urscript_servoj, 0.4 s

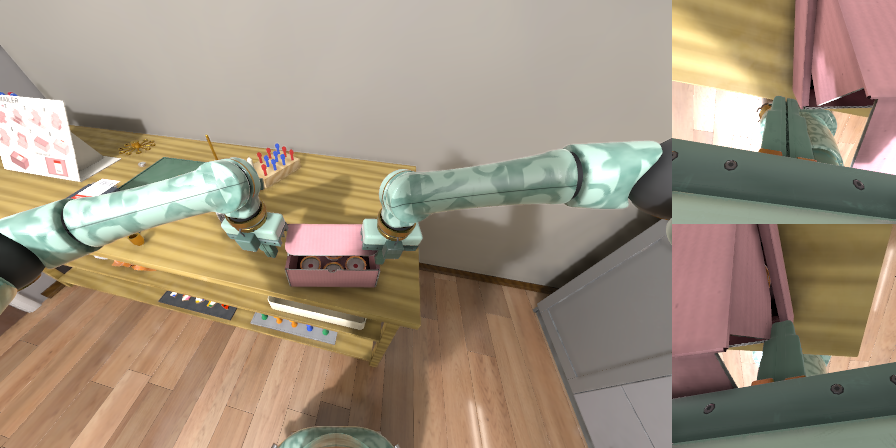R joints 106 30 -112 108 106 -77 100, 473 -103 112, 11 6 -99, 2 -100 -6, 0. L joints 82 41 -79 112 107 -106 89, 478 149 133, 12 -9 -99, -23 -97 6, 0. Torso joints 293. Base. Head 0 46. Camera 165 1 549, 69 0 -72, 0 -100 0
servoj([1.8531, 0.5202, -1.9586, 1.8811, 1.8586, -1.3518, 1.7434]) # right
rq_move(255) # right
servoj([1.4341, 0.7167, -1.3761, 1.9483, 1.8629, -1.8442, 1.5598]) # left
rq_move(254) # left
set_torso([0.293])
set_base([0.000, 0.000, 0.0000])
set_head([-0.0002, 0.8034])

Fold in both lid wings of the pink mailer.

servoj([1.8517, 0.5192, -1.9586, 1.8788, 1.8594, -1.3515, 1.7417]) # right
servoj([1.5004, 0.7725, -1.2970, 1.9596, 2.0144, -1.8979, 1.2322]) # left
rq_move(222) # left
set_head([-0.0020, 0.8039])
